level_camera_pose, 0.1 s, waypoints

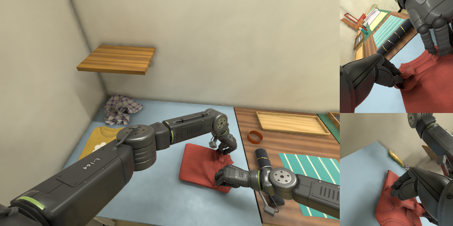R 186 594 209, -34 93 13, -86 -37 36, 1, tips 12 31 105, 18 44 106, 4 45 106, -11 40 103, -24 40 92. L 228 594 337, -13 99 2, -98 -13 15, 0, tips 13 -33 104, 18 -44 106, 3 -44 106, -11 -38 102, -23 -40 91. Base. Camera 647, 0 72 70, 100 0 0
R546649302466593513414463536001t500500500i500500500m500500500r500500500l500500500 L557649334487599502402487515000t500500500i500500500m500500500r500500500l500500500 B500500500

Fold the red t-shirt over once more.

R547651302466593514414463536000t507541473i497475486m500486492r501498499 L558651334486599502402486515000t506460473i497524486m501514492
